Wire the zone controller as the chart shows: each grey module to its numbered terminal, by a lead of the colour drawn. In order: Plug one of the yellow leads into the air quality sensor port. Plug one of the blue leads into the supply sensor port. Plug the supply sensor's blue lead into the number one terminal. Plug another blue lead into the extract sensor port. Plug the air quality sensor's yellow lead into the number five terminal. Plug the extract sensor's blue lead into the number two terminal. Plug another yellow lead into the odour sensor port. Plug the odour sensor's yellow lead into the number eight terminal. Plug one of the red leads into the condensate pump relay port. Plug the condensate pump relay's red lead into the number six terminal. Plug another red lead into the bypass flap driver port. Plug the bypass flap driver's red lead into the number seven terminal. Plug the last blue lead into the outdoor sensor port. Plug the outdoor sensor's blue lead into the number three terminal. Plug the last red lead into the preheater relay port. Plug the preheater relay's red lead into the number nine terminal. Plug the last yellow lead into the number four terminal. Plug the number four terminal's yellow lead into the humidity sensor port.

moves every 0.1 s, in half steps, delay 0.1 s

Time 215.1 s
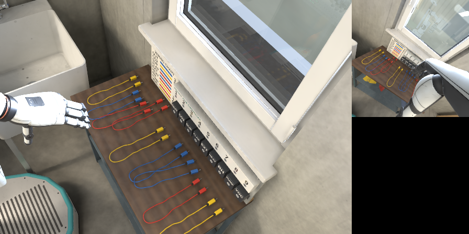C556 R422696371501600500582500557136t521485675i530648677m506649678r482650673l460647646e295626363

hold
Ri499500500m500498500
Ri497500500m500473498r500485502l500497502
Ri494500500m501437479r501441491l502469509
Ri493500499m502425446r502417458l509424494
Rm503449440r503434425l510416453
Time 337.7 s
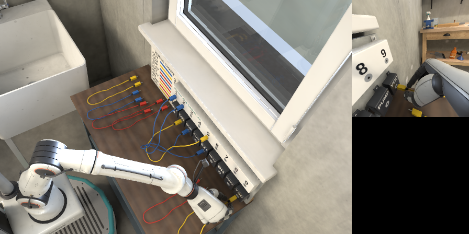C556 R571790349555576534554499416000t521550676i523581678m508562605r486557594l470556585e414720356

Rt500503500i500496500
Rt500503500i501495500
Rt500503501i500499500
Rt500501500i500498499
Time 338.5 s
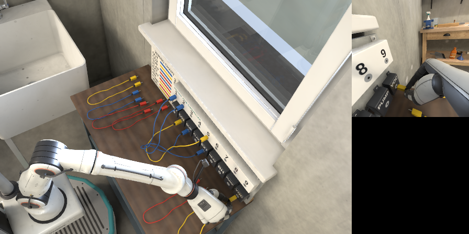C556 R571790349555576534553499415000t522553676i523576678m509562601r486557591l470556582e414720356

R510492515t500505499i501494498m500500496r500500496l501501496
R513494518500500500500t501507498i501492497m500500496r500501496
R515496522t502508498i502490497m500500496r500501496l500501497
R511500519t502508498i502489497m500500496r500501496l500501497
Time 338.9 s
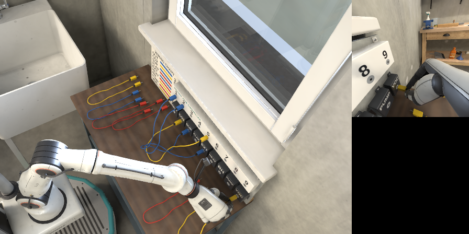C556 R571789350555577533552500415000t520554676i523577679m509562596r486558586l470557577e415721357

Rt502509497i502487496m500500496r499501496l500501497
R501498502t502510497i502486495m500501496r499501497l500501497
R495498493r499502498
R495498493m500502498r500502498l500501498
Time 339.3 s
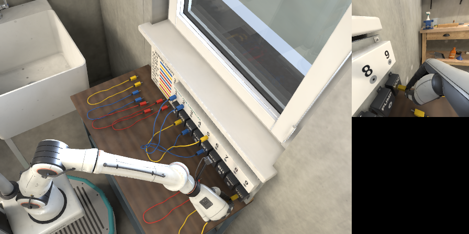C556 R572789350555576534553499415000t520554676i523577679m509563591r486559581l469558573e415721357

hold
Rt502511497r500502499
hold
hold
Rt501509497i502489496m500499501r499500501l500500501
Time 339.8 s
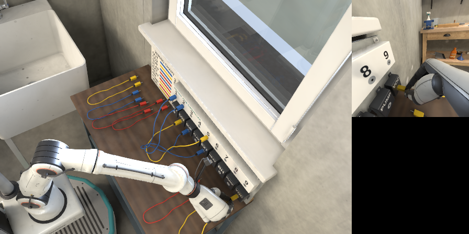C556 R572789350555576534553499415000t521554676i523576679m509564590r486561580l469559572e415721357

Rt501503498i501498498m500500503r500498506l501500504
Rt501495500i499508500m500499508r500496512l501497509
Rt500493500i498510500m500499509r500498507l501497509
Rt500493501i499510500
Ri500505500m500500503r500500503l501499504
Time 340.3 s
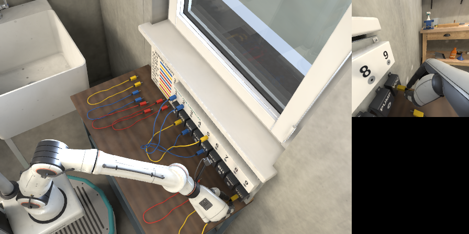C556 R572789349555576534553499415004t521548676i522584678m509563599r486558589l469556582e415721356

Rt500499500i500501500m500500503r500499504l500500502
Rm499500503r500500503l500500502
Rm499500503r500500502
hold
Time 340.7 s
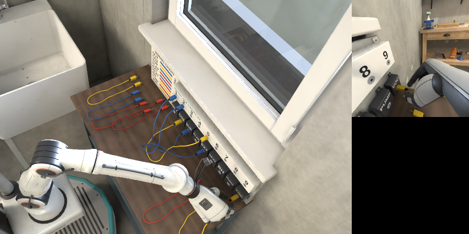C556 R572789349555576534553499415007t521546676i522587678m508563604r486558594l469556585e415721356

Rm500499502
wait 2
R484480491t500496500i499504500
R468462484t500498500i499502500
R451456484500498500500
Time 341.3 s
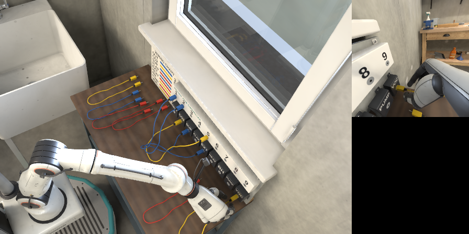C556 R569785348555576534553499415010t521544676i522588678m509562605r486557594l469556585e411719356

R439470491t500503500i500498500
R423480499499494503500t500505500i500496500
R414490509497492503500i500496500
R422506514497492503500t500504500i501495500
